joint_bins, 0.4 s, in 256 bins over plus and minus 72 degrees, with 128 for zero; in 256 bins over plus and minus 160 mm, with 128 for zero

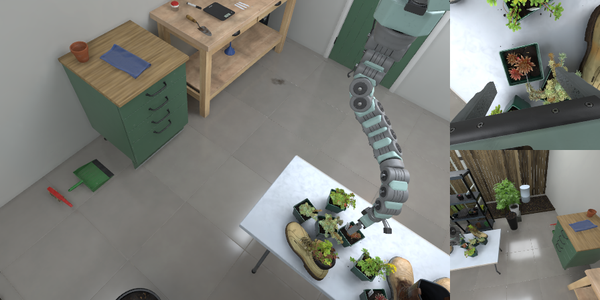R joints 6 7 -29 14 -53 -31 146, 527 291 930, 0 -2 -100, 84 -54 0, 110. Torso joints 529. Base. Camera 1312 -135 2268, -52 -21 -83, -47 88 7

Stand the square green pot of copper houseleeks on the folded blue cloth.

130 129 130 125 133 130 133 255 128 128 128 128
